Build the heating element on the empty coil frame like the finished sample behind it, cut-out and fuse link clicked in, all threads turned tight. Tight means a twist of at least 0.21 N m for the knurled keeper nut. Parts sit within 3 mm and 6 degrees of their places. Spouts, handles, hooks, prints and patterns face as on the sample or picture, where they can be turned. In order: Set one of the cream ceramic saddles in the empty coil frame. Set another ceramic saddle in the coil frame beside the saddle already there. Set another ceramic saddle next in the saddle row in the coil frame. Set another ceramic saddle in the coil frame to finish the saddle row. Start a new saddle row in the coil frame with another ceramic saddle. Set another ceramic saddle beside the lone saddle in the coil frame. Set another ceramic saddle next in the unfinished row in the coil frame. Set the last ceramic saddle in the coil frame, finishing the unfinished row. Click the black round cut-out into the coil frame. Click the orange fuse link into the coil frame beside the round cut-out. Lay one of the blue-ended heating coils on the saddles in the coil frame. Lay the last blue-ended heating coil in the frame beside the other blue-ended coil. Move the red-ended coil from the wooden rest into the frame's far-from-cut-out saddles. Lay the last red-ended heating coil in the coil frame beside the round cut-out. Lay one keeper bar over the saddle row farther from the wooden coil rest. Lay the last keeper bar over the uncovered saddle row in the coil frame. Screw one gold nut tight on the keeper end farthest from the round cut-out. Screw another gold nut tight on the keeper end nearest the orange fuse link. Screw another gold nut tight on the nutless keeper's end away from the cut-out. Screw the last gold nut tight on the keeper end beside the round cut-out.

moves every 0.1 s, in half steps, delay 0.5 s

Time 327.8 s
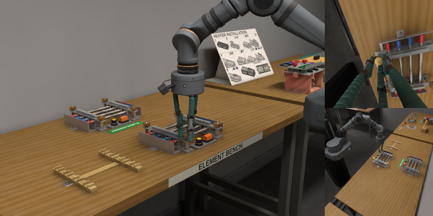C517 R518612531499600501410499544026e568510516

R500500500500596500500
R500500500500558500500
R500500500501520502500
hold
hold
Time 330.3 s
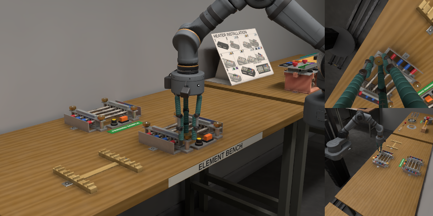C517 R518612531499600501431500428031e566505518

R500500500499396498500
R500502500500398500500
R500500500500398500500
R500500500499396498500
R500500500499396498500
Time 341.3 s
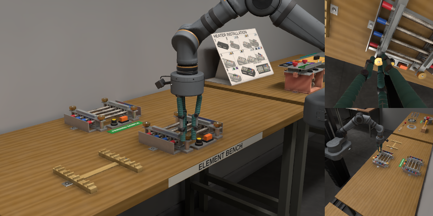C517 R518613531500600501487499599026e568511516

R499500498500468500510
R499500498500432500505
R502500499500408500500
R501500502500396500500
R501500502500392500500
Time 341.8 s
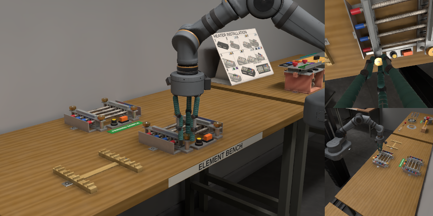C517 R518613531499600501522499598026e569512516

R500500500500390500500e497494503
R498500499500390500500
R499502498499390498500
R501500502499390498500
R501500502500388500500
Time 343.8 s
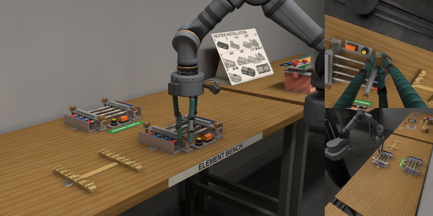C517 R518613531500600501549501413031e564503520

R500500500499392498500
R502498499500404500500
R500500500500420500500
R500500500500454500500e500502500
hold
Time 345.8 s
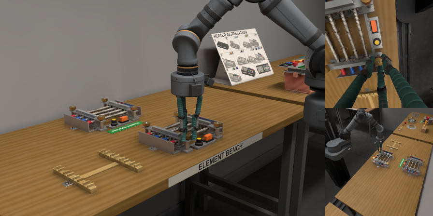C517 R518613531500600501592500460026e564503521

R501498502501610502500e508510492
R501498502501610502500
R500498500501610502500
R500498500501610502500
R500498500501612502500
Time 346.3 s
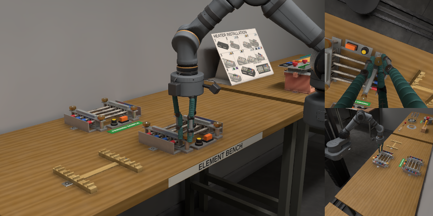C517 R518613531500600501512501401026e564504520

R502498499501612502500
R502498499501610502500e508512492
R502498499502610499500
R502498499502610499500
R502498499500610500500
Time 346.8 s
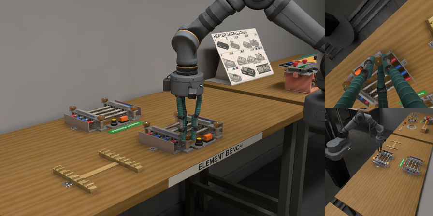C517 R518613531500600501420500440026e566507518

R502498499501610502500
R501498498501612502500
R501498498500612500500
R499498498500610500500
R499498498500606500500
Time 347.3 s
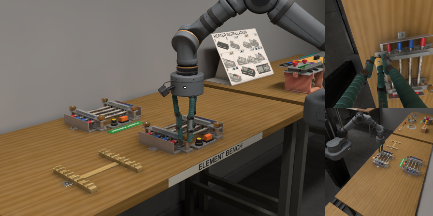C517 R518613531500600501408499539026e567509517

R499498498500596500500
R499498498500558500500
hold
hold
R499498498500500500500
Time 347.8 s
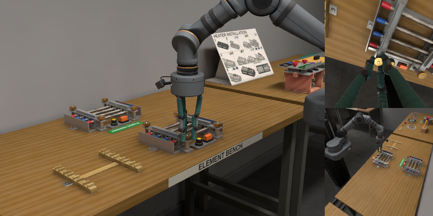C517 R518613531500600501487499599026e568511516

hold
R499498498500494500510
R499498498500466500505
R499498498500436500500
R500500500500412500500
R501500502500396500500
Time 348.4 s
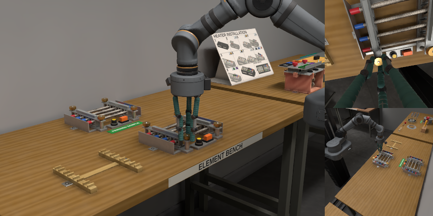C517 R518613531500600501523499597026e568511516

R501500502500392500500
R500500500500390500500
R500500500499390498500
R500500500499390498500
R500500500499390498500e497496503
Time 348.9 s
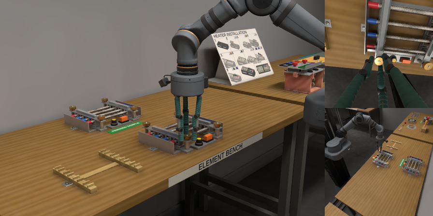C517 R518613531500600501471499596031e567509516

R500500500498390501500
R500500500498390501500
R500500500499392498500
R500500500499392498500
R500500500500390500500
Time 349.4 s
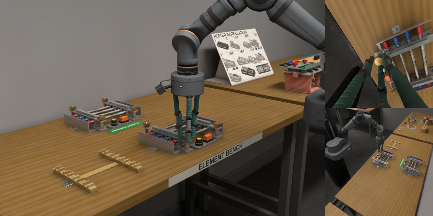C517 R518613531500600501403499523031e566507517

R500500500500390500500
R500500500499390498500e497498503
R500500500499390498500
R500500500499390498500
R501500502500390500500
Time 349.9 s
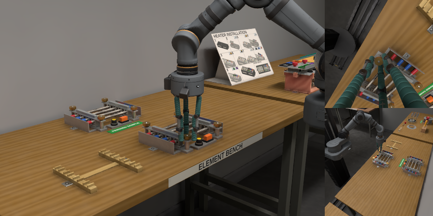C517 R518613531500600501430500428031e565504519

R501500502498392501500
R500500500499392498500
R500500500499390498500
R500500500499390498500e497498503
R500500500500392500500
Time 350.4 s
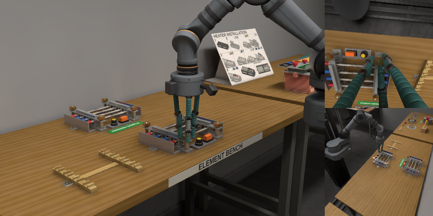C517 R518613531500600501527501404031e564503521

R501500498500404500500
R500500500499422498500
R499500502500454500500
hold
hold
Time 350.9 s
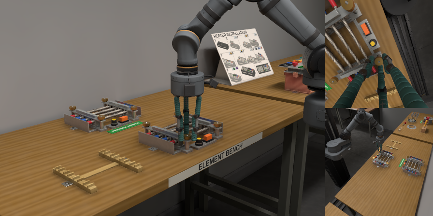C517 R518613531500600501596500473031e563501522

hold
R500500500499522498486
R500500500500546500500
R500500500500570500500
R500500500500590500500
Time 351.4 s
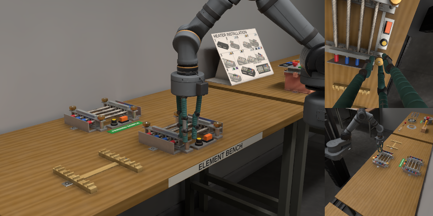C517 R518613531499600501598500521031e563500523

R500500500500598500500
R500500500501600502500
R500500500501600502500e506508490
R500500500501600502500
R500500500501600502500
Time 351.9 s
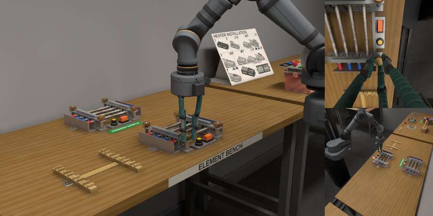C517 R518613531500600501598500480026e562501523

R500500500501600502500
R500500500501600502500
R500500500501600502500
R500500500501600502500e508508492
R500500500501600502500
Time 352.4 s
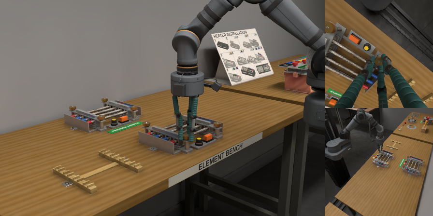C517 R518613531500600501541501409025e564503521

R500500500501598502500
R498500501501598502500
R500500500501600502500
R500500500502600501500
R500500500502590501500e508510490
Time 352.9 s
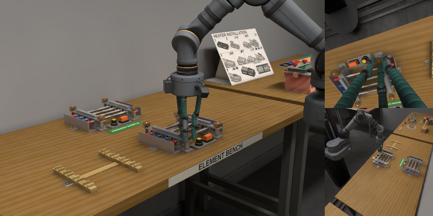C517 R518613531500600501451501413025e565505519

R500500500501578502500
R500500500501574502500
R500500500502574501500
R500500500502574499500
R500500500500574500500
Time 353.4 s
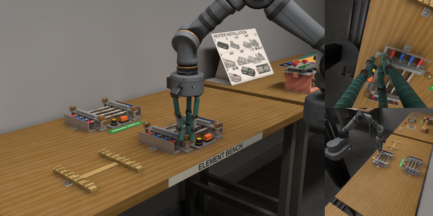C517 R518613531500600501401500488025e566507518

R500500500500574500500
R500500500500572500500
R500500500500494500500
hold
hold
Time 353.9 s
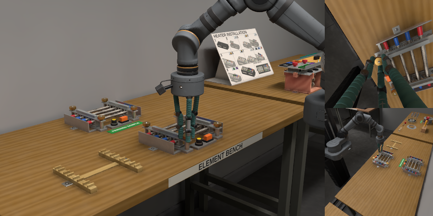C517 R518613531500600501416499554025e567508517

hold
hold
R500500500500506500500
R500500500500514500500
R500500500500514500500
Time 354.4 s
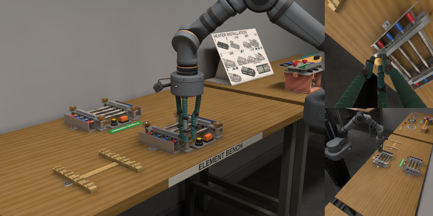C517 R518613531500600501427499569025e566508517

hold
hold
R500500500500502500510
R500500500500502500506
hold
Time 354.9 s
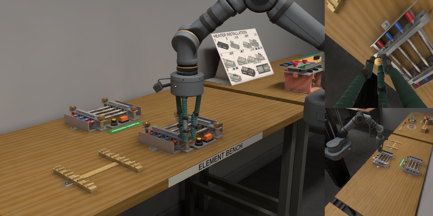C517 R518613531500600501431499572025e566508517

hold
hold
hold
R500484500
R500470500
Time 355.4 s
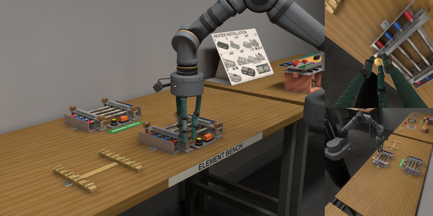C517 R518613531500600501432499573032e566508517

R500470500
R500478500
R500488500
hold
hold
hold
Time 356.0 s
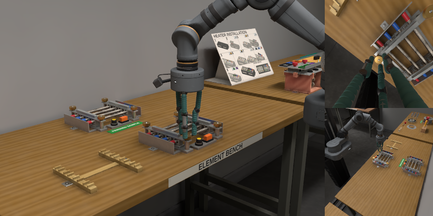C517 R518608531499600501432499573032e568506517

R504482499500500500529
R508462500
R515442500
R516430500
R515432500
R513444501
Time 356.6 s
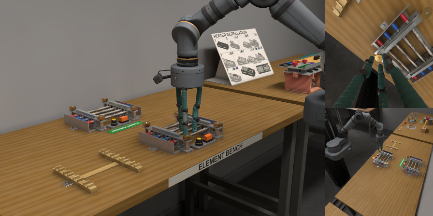C517 R518607531500600501432499573032e569504517

R508462500
R506478500
R502490501
hold
R500500500
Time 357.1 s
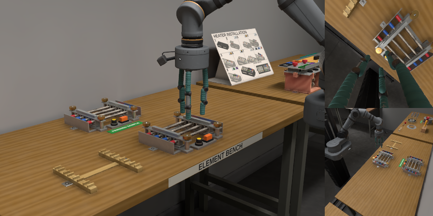C517 R522590531499600501432498573061e577496516

hold
hold
hold
hold
hold
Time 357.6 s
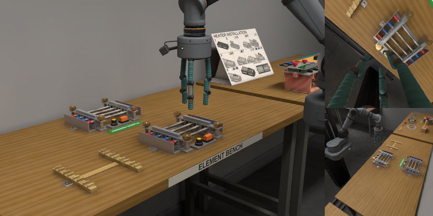C517 R523586531500600501432499573061e578495516

hold
hold
hold
hold
hold
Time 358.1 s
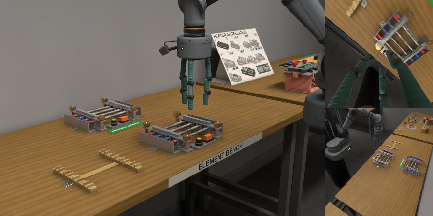C517 R523586531500600501432499573061e578495516

hold
hold
hold
hold
hold
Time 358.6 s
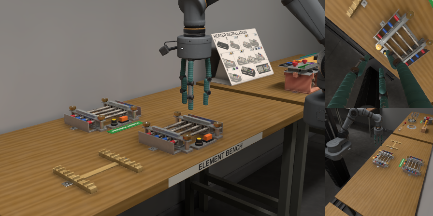C517 R523586531500600501432499573061e578495516

done
